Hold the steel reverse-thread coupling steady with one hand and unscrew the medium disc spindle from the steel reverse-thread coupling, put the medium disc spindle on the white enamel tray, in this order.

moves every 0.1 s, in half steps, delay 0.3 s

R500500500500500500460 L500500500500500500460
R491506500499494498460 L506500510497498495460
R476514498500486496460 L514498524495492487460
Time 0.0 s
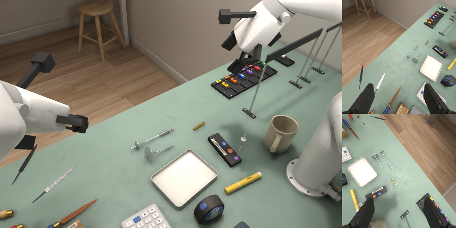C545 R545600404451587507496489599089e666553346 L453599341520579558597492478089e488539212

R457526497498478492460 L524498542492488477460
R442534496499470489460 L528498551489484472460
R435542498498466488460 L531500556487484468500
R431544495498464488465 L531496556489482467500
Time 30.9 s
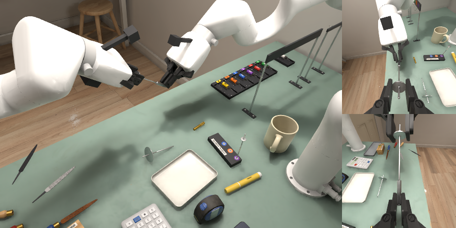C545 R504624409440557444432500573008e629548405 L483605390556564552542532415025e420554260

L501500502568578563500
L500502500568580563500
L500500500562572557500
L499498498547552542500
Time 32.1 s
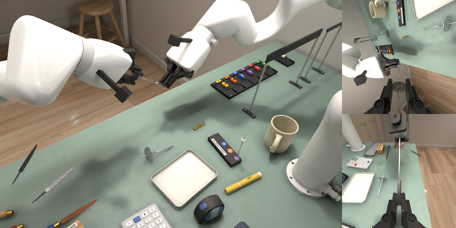C545 R504624409440557444432500573008e629548405 L482604389557565551436574478025e410573262

L491482475480476486500
L511496471476474486500
R503512494507502492500 L531510469474472487500
R506526485515504482500 L537516468475470489500e523454485
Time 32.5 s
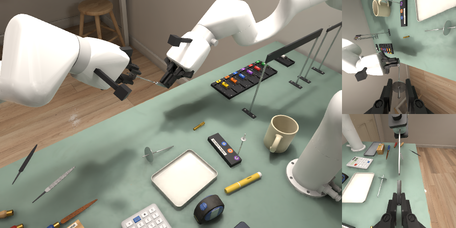C545 R504624409440557444432500573008e629548405 L481602388556564552441575471025e410572259

R506536478522504474500 L541520468475470489500
R509540479524506473500 L543522467475470489500
R509540479524506470500 L540520468474470490500
R511542478524506470500 L541522468474472490500
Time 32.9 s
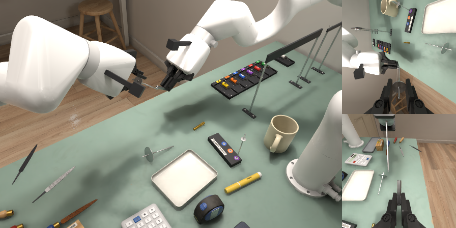C545 R504628407444564448433500574008e628545402 L486604381552569551455573448025e413564255

R508540477524506470500e435454429 L541522468475470489500
R511542478525506472500 L541522468475470489500
R509546479524504473500 L543520467475470489500
R509552483520504475500 L541520468474472490500
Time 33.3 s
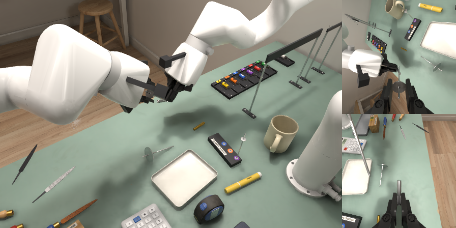C545 R506636403458583463436502577008e615533389 L495609374546574548475563427025e421552254

R507554484518504479500 L540522466474470490500
R507554487516504484500 L541522468475470491500
R504552491514504488500 L541522468476470490500
R505554493512504489500 L541520468475472489500
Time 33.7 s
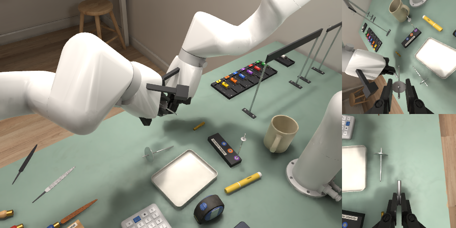C545 R508645399471592475438502579008e606530381 L502612369543578544493552415025e427546253

R502538492 L539524467475472489500
L538526469474472490500
R500502500502500499500 L535536473474470490500
L530544476475470489500
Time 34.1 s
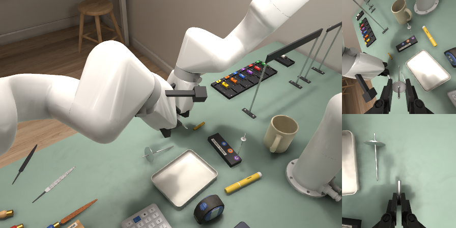C545 R509655398479596484440500580008e598531382 L510617362540583539514537408025e434540253

R500500500 L527554478475470489500
L524556482475470489500
L524558482475472489500
L520556482478472489500
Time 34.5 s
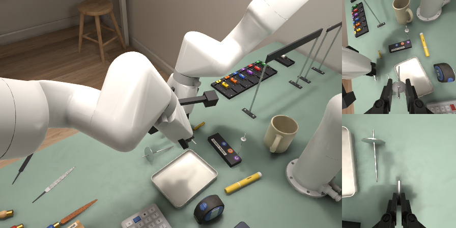C545 R509656397479597485440500580008e597531382 L517625357539586532537517408025e442535258

L512538489484480493500
L506518494
hold
hold
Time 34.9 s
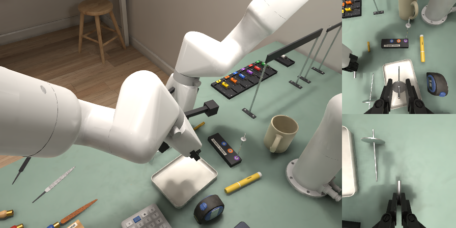C545 R509656397479597485440500580008e597531382 L521635354540588526552501414025e447533263

hold
R500508500 L500514500
R500516500 L500528500
R500522500 L499540498
R500522500 L497538499
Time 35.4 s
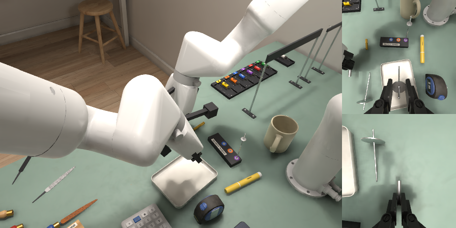C545 R509656397479597485440500580008e597531383 L521636354540588525553500415025e449532265

R500522500 L487534493497498504500
R500520500 L476530486497500506500
R499512498 L469532481494500510500
L467540477492500511500
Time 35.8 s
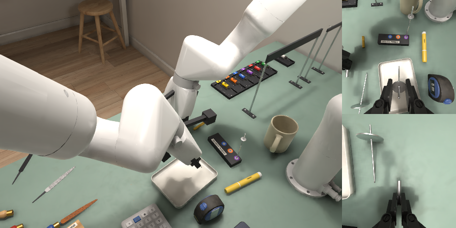C545 R509659397480597485440500580008e595533385 L521642354540588525553499415025e451532269

L471546477493500513500
L473550481493500513500
R500500500 L480546486492500511500
L486542492494500510500
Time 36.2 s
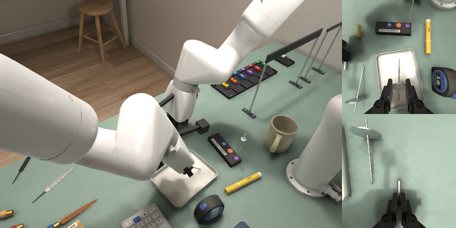C545 R509662397479597485440500580008e594534387 L516648350535591522553500415025e454531270

L491532496495500507500
L495524498497500506500
L497514499
hold
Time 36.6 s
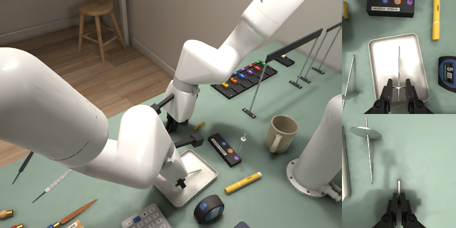C545 R509662397479597485440500580008e594534387 L512657348529594518553499415026e459531275

hold
hold
R500500500500500500520 L500500500500500500518
hold
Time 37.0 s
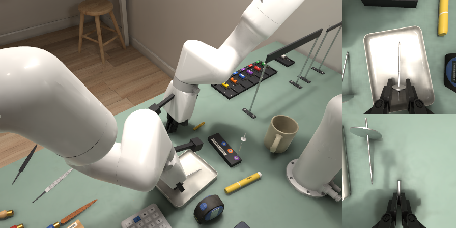C545 R509662397479597485440500580008e594534387 L511661347526595516553500415025e462531278

hold
hold
hold
hold
